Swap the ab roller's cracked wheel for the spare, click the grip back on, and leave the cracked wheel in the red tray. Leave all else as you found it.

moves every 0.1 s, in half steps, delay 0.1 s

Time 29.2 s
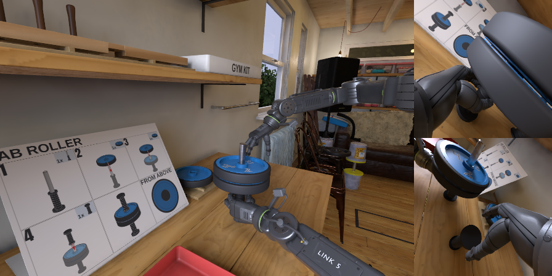C514 R549560442498600503405499469080t513492604i520588605m505589605r491534552l482533547e643502457 L526583400509509599599493492025t513480604i520444605m504442605r491464547l482465543e581571290

R480376464m500498500
R473384445r500500502l500500501
R462404424499506497500
R452426406497514497500m500499500r500500502
R445454393496518498500l500500501
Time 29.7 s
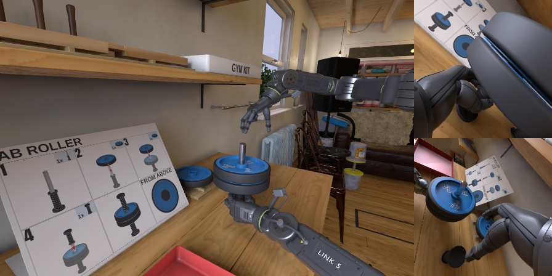C514 R543535432499600503404500471080t513492604i519587605m505587605r491534554l482533549e638500458 L526583400509509599599493492025t513480604i520444605m504442605r491464547l482465543e581571290

R441478387498518499500e396480494
R442498385497518501500e394482489
R444512390497516501500l501499500e392484479
R454534407497512501500
R466556430
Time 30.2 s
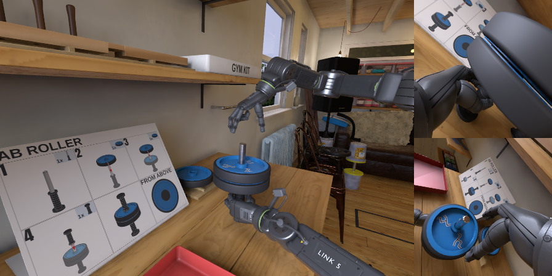C514 R530533408500600501401500485080t513492604i519587605m505587605r491534555l482533550e615496456 L526583400509509599599493492025t513480604i520444605m504442605r491464547l482465543e581571290

R481574457
R493580480
R500570494
R503550497
R503528499500500500500
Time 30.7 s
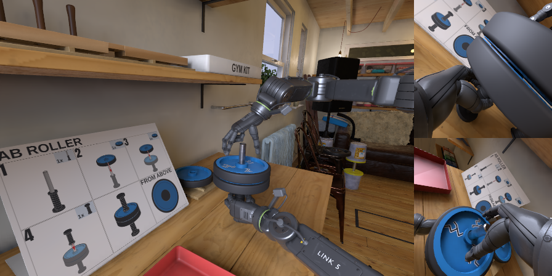C514 R526548400500600500401500487080t513492604i519587605m505587605r491534555l482532550e606500454 L526583400509509599599493492025t513480604i520444605m504442605r491464547l482465543e581572290

hold
hold
hold
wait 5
R499512497t499508501i501493501m500495500
R499524497t499514501i501487501m500489500
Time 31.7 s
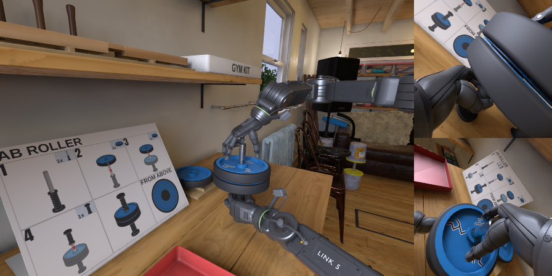C514 R526550401500600500401500487080t513492604i519586605m505586605r491534555l482532550e606502454 L526583400509509599599493492025t513480604i520444605m504442605r491464547l482465543e581572290

R499528497t500513500i500487500m500488500 Lt501469487i498518494
R501520498t500510500i500490500m500488500
R501512498t500510500i500490500m500488500
Rt500513500i500489500m500488500
Rt500513500i500489500m500488500
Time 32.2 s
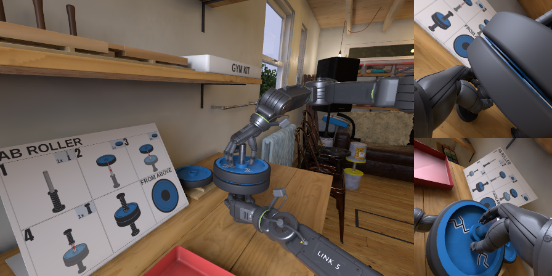C514 R526555401500600500401500486044t513511605i520567606m505568606r491534555l482532550e605504454 L526583400509509599599493492025t513480604i522444605m504442605r491464547l482465543e581572290

Rt500511500i500487500m500488500
R501498498t500502499i500498499m500500499
Rt501511497i499496498m500497498r500500498l500501499
Rt502520494i498493497m500494496l500500498
R501496498t502520495i499491498m500492497r500500497
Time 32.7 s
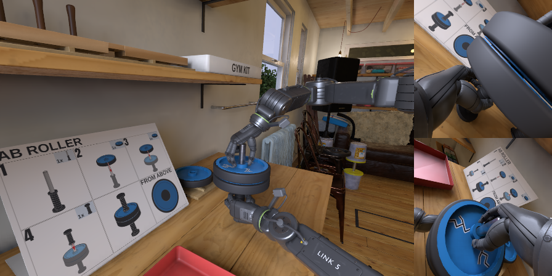C514 R526555401500600500401500487032t512516605i520561605m505561605r491534554l482533549e605504454 L526583400509509599599493492025t513480604i522444605m504442605r491464547l482465543e581572290

R501486498t502521494i499488497m500490497l501500498
R501470498r500500498l501501498
R502448496r500500498
R502430496r500500498l500500498e502472501
R502420496e502464501
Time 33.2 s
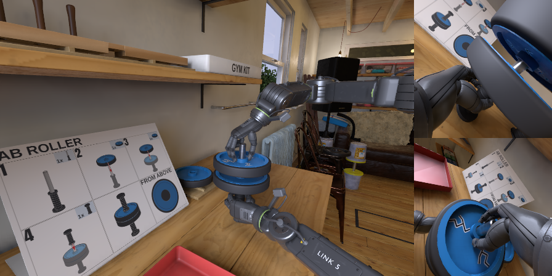C514 R526550401500600500401500487031t513517604i521561605m506561605r492534551l483534546e606502454 L526583400509509599599493492025t513480604i522444605m504442605r491464547l482465543e581572290

R502418496r500500498l500500498
R502420496
R499424497
R499438497t502521495r500501498l500501499
R501454498
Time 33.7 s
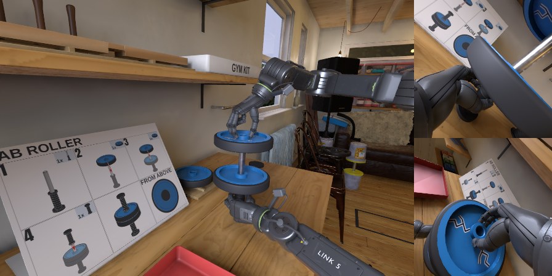C514 R526533400500600500401500486031t513517604i521561605m506561605r492534549l482534544e606496454 L526583400509509599599493492025t513480604i522444605m504442605r491464547l482465543e581571290

R501472498 Li496518493m501515494
hold
hold
hold
R497496486
